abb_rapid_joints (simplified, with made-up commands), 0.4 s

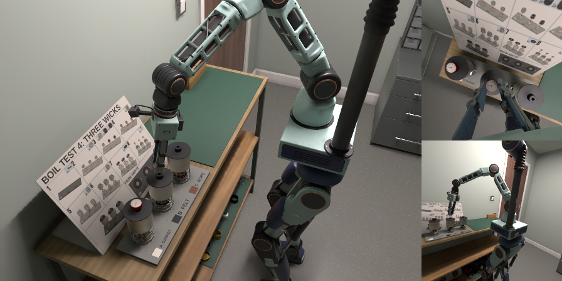R joints -28 29 28 96 -21 49 29, 404 414 211, 15 11 -98, 58 -81 -1, 30. Torso joints 416. Base. Camera -32 1083 1004, 28 -69 -67, -93 -38 0
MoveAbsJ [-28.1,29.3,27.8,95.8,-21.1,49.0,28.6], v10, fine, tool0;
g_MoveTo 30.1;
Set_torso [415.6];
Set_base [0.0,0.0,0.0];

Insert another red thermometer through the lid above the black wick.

MoveAbsJ [-28.9,31.2,26.8,97.4,-22.7,45.5,30.3], v80, fine, tool0;
g_MoveTo 23.9;
